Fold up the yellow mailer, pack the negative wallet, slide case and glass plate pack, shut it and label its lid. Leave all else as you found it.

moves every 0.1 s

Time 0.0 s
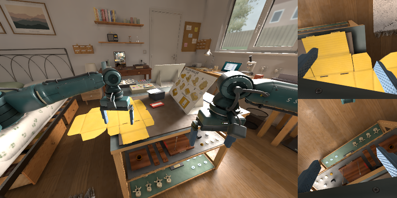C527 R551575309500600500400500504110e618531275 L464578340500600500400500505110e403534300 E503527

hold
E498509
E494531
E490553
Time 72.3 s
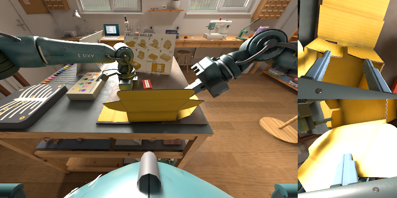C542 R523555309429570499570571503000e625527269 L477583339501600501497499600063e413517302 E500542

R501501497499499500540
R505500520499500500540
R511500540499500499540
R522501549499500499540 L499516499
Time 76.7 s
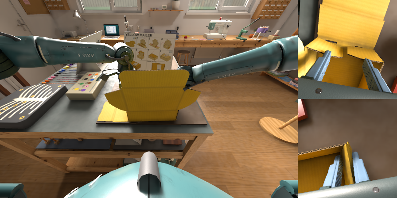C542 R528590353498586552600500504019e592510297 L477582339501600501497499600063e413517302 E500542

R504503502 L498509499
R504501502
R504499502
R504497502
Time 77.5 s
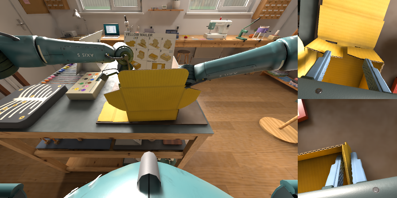C542 R529589353498586551600500504015e593510296 L477582339501600501497499600063e413517302 E500542

R503500501
hold
hold
R503500501
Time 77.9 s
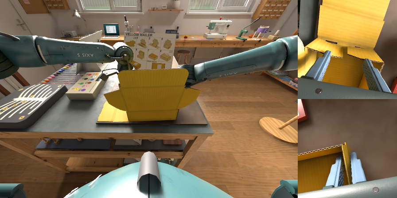C542 R529589353498586551600500504014e593510296 L477582339501600501497499600063e413517302 E500542

hold
hold
hold
hold
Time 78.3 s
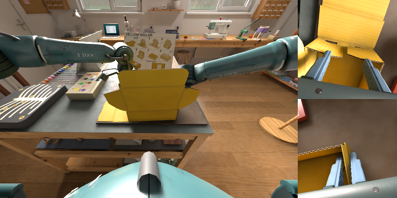C542 R529589353498586552600500504013e593510296 L477582339501600501497499600063e413517302 E500542

hold
hold
hold
hold
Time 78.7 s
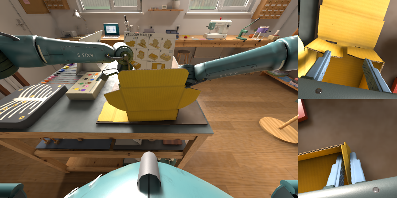C542 R529589353498586552600500504012e593510296 L477582339501600501497499600063e413517302 E500542

R502500501500500500492
hold
hold
R501500501500500500504
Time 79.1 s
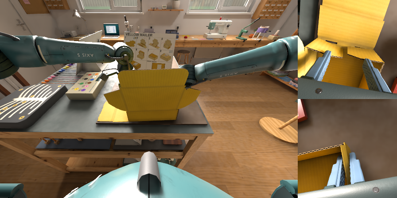C542 R529589353498586552600500504010e593510296 L477582339501600501497499600063e413517302 E500542

R501500501
hold
hold
hold
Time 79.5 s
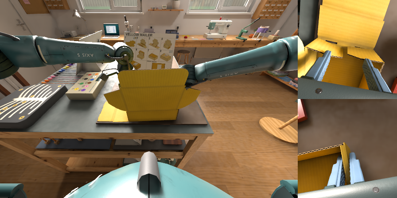C542 R529589353498586552600500504010e593510296 L477582339501600501497499600063e413517302 E500542

hold
hold
hold
R501500501
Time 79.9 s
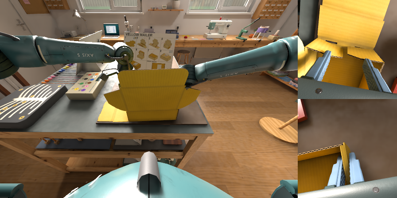C542 R530589353498586552600500504010e593510296 L477582339501600501497499600063e413517302 E500542

R501499501
R501498501
R501498501
R501498501
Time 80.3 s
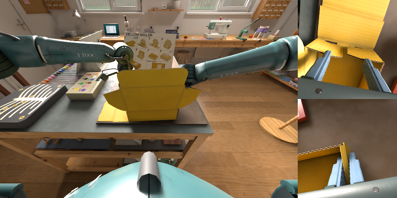C542 R530588353498586552600500504009e593510295 L477582339501600501497499600063e413517302 E500542

hold
hold
R501500501
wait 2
R501505501500501499500
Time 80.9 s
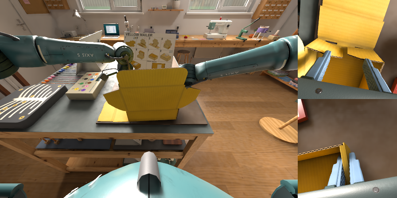C542 R529588353498586552600500504009e593510295 L477582339501600501497499600063e413517302 E500542

R501511501
R501514501500500498500
R500515501
R500520500499500497500
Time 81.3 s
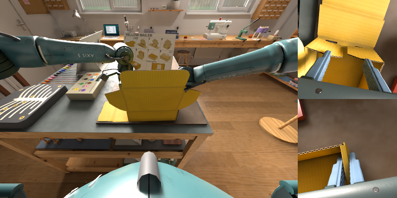C542 R530590353499585553600499504010e593511297 L477582339501600501497499600063e413517302 E500542

R501523500498500497500
R501525500498501497500
R501524500498501496500
hold
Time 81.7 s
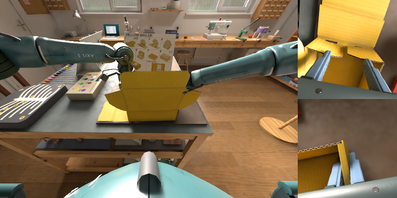C542 R530594354500586551600498504010e591513299 L477583340501600501497499600063e413517302 E500542

R500519500500500497510
R500518500501500497504
hold
hold
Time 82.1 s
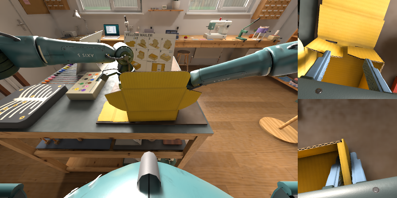C542 R530596353501587549600497505014e591514299 L477582339501600501497499600064e413517302 E500542

L498509499
R500510502504501500500 L498505499
R500507502504501501500 L498500499
R500504502504501502500 L499496499
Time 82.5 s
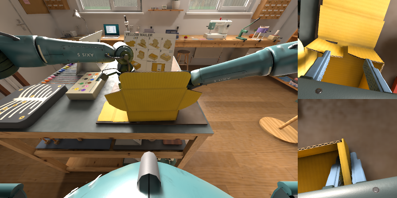C542 R530596353500588548600498505014e592514298 L477582339501600500497500600065e413517302 E500542

R500502502504501502500 L500493499
R500502502 L500494500
R500503501503501500500
R500503501
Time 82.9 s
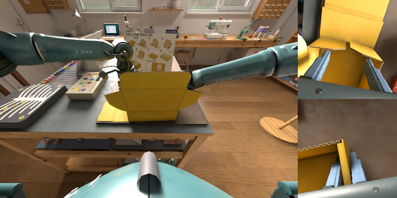C542 R530595353498586550600500504014e593514297 L477580339501600500497500600065e413516301 E500542

hold
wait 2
L500500500
hold
L501500500
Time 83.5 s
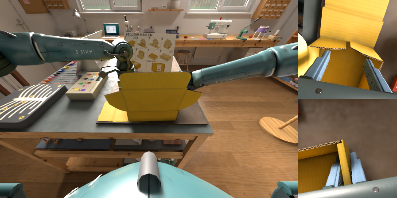C542 R530595353498586551600500503014e593514297 L477580338501600500497500600065e412516301 E500542

hold
L500501500
hold
R500503500 L500502500
R500501500 L500503500
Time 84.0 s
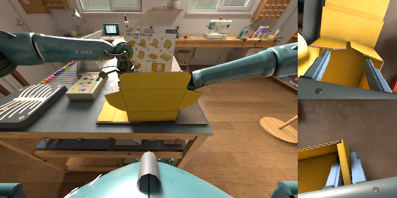C542 R530595353498586551600500503014e593514297 L477580338501600500497500600065e412516301 E500542

R500501500501500500486 L500498500
L500488500
L493483500503508498460
L478487499508521493460
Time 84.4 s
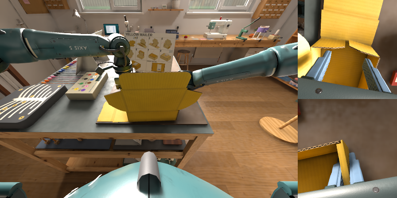C542 R530595353498586551600500503009e593514297 L475575338503600503506497600058e410514300 E500542

R500501500501500501500 L466491498512531489460
R501501500501500504500 L460492498513537487460
R502501500501500506500 L459494498514539486460
R504501501500500507500 L459497498514540486465
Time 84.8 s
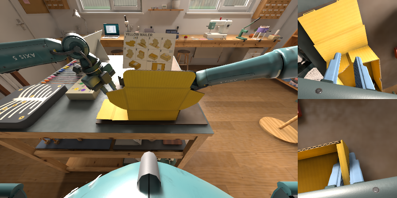C542 R530594353493586551600507503009e596515296 L457572337529594515554471579022e386522284 E500542

R505501501500500507500 L460501498514539487500e461535458
R505501500501500506500 L460505498514539487500e470540462
R504501500501500505500e506503496 L460509498514539486500e480538469
R504502500500499504500e510506495 L465519499514537487500e488529478
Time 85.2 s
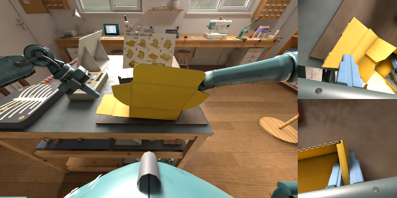C542 R532595353486585551599515502009e601517293 L440575336555583510577444530000e373539268 E500542

R505502500500499503500 L473530499513534488500
L491536499509523492500
L507537500
L522528501
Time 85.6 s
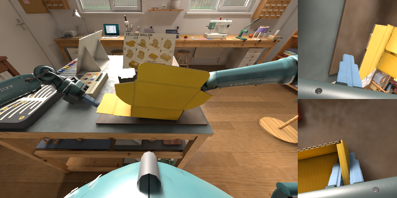C542 R533595353484585550598517503009e603518292 L438590336565576503576435503000e372546266 E500542

L530514501
L528502501500500500500
L521494501500500499510
R501501500501500498500 L515487501500500497507
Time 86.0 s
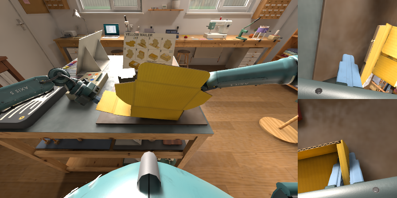C542 R533595353484585550598517503009e603518292 L449590337566575503575434503003e375548270 E500542

R500501500501500495500 L510482501501500496520
R499501501501499492500 L510480500501500493500
R499501501501499491500 L512481501500500490534
R499501500501500491500 L518487503500500487500
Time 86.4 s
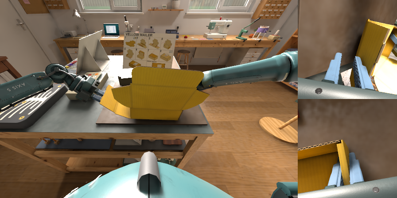C542 R533595353492586551600507503009e600517294 L454582337574567503567426502028e375548271 E500542

R499501500501500492500 L524493505501500485534
R499501500501500494500 L528499505501500487500
R499501500501499496500 L530503506500500491522
R499501500501499498500 L532504507500499498500
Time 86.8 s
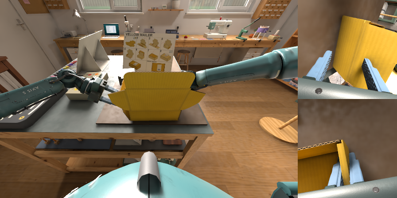C542 R533595353499586551600500503009e596515296 L466582339584554503554416502064e378552275 E500542

R499501500501499499500 L533503508500499506500e515495523
L531499508500500512500e518486527
L526497508500500517492
L520498508499499520500
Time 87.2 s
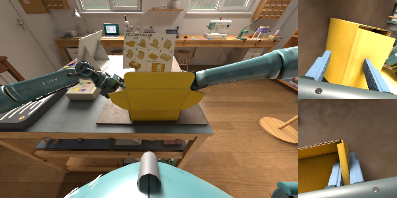C542 R533595353499586551600499502009e596515296 L478581343572569503569428502058e385548286 E500542

L515503507499499522500
L511506507499499523500
L509507507499500523495
L506510505499500526500
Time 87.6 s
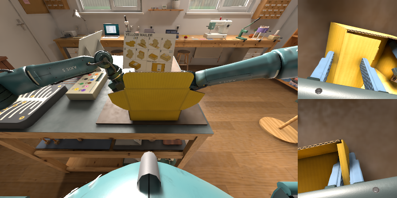C542 R533595353500586551600499502009e595515296 L483583345544590501590456503052e398538297 E500542

L503512503500500530490
L500515503504499531500
L499517505509498528493
L498517508517498518500
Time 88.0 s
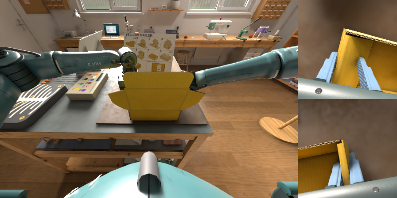C542 R533595353500586551600499502009e595515297 L482588347501599510600498504040e414528305 E500542

L498515511525499507490
L496511511529500501489e488494494
L497509510529501500490
L497505507520501499490
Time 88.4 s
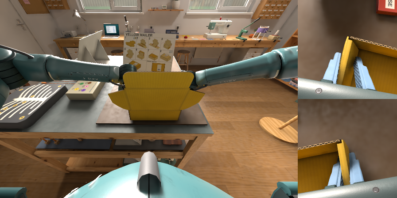C542 R533595353500586551600499502009e595515296 L480590351498587549600501503025e412525304 E500542

L497503503508500499481
L495502501
L493502501
L493500501
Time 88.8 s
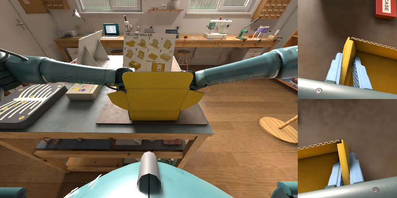C542 R533595353500586551600499502009e595515296 L479590351500585552600498503020e409525302 E500542

L495499501
L496498501
L497498501
L497498501
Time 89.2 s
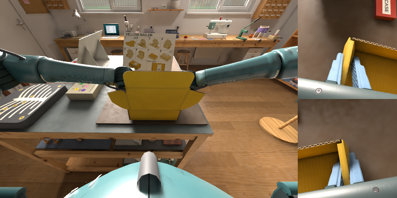C542 R533595353499586551600500502009e595515296 L479589351500585552600498503018e409525302 E500542

hold
hold
hold
L497500501500499499500
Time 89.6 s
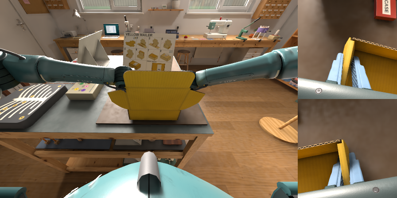C542 R533595353498586551600500502009e596515296 L478588351500585552600498503017e409524302 E500542

L497500501500499496500
L498500501500499495500
L499500501500500494500
hold
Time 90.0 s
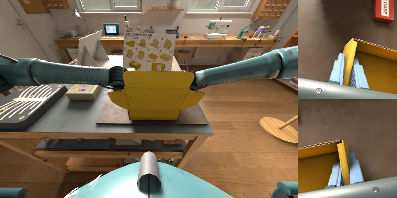C542 R533595353499586551600500502009e595515296 L478588351507585552599490503013e405526300 E500542

hold
L500499500500499500500
hold
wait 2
L500499501500499502500
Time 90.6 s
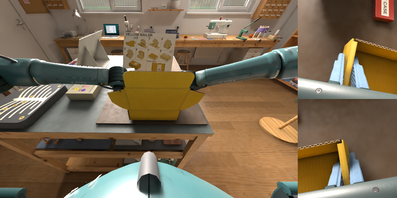C542 R533595353499586551600500502009e595515296 L478588351507585552599490503013e404526300 E500542

L500499501500499505500
L500498501500500507500
L500498500500500507500
hold
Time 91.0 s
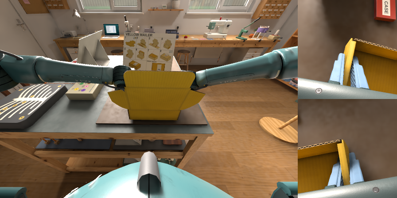C542 R533595353498586551600501502009e596515296 L478588351500585552600498503013e408525302 E500542

L499500501
L499500501
hold
hold
L499500501500500499500
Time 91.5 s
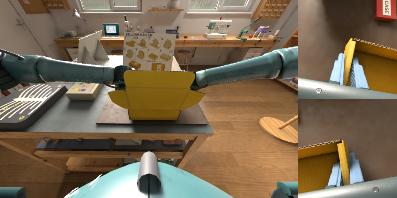C542 R533595353498586551600501502009e596515296 L478588351500585552600499503012e408525302 E500542

L499500501500501497500
L500500500500502496500
L500500500500502496500
L501500500500502497490
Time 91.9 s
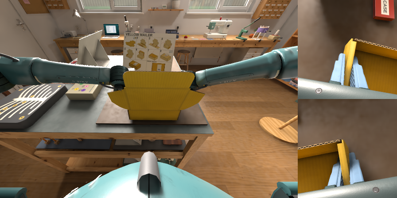C542 R533595353499586551600500502009e595515296 L478588351505585552600494500011e405526300 E500542

L501499501500501499500
L501499500500500501500
L500499500500500503500
L500499500500500504500e506494502
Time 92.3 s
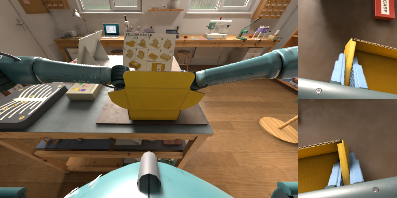C542 R533595353499586551600500502009e596515296 L478588351502586551600497500010e406525301 E500542

L500500500500500505500e509493503
hold
hold
L500505502501500502504
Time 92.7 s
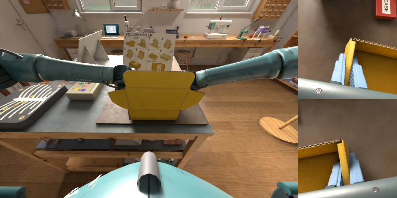C542 R533595353499586551600500502009e596515296 L478588351500586551600500500010e408524301 E500542

L500511503
L500514503500500503500
L500516504
L500522505499500503500
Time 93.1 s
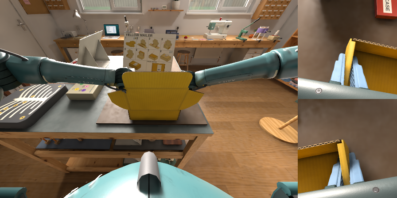C542 R533595353500586551600499501009e595515297 L478590352499585552600502499010e409525303 E500542

L500525505499499504500
L500527505499499504506
L500528505499499503504
L500520504499499503504
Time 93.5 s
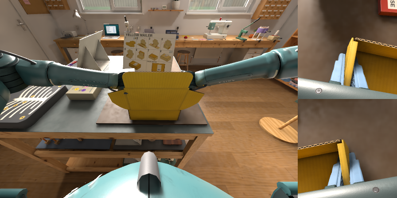C542 R533595354500586551600499501009e595515297 L478594353497586552600503499011e411527304 E500542

L500518503500499503510
L500518503500499503504
L500515504502499502500
L500512505503499500500
